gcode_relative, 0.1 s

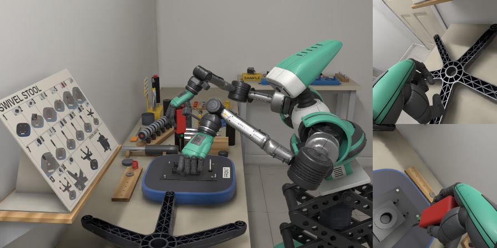R 626 -29 253, -1 0 -100, 93 37 -1, 35, tips 8 21 124, 21 70 125, 5 73 126, -13 74 121, -28 68 109. L 545 415 232, 7 -2 -100, -50 -86 -2, 11, tips 18 -29 106, 17 -65 108, 7 -43 74, -10 -40 66, -21 -39 59. Base. Camera 433 1518 777, 10 -94 -32, -99 -10 -2

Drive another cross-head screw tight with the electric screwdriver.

T1 G91 G1 X14.1 Y-0.1 Z-1.4 A-0.1 B-0.1 C-2.0 S20.2
T2 G91 G1 X0.0 Y0.0 Z0.0 A0.0 B0.0 C0.0 S10.5
